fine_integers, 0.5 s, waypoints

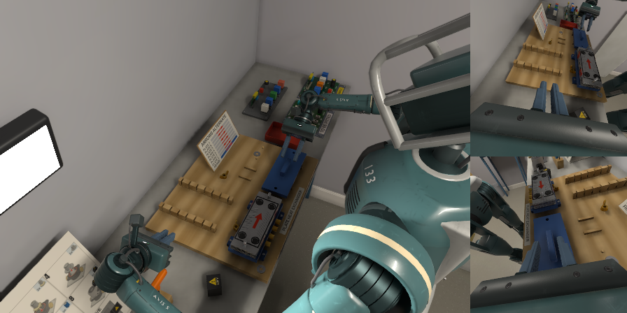R 415 -237 100, -16 80 -58, 98 20 0, 34. L 485 267 164, 18 -81 -56, -98 -21 0, 10. Base. Camera 69 565 946, 41 -57 -71, -80 -60 2
41469,-23710,10049,-14511,-17852,-7506,3350,48547,26663,16394,18263,-14803,9762,1007,0,0,0

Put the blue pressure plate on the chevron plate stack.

41305,-21998,6579,-14463,-17763,-7494,3350,48546,26670,16398,18264,-14804,9761,1007,-13,12,0
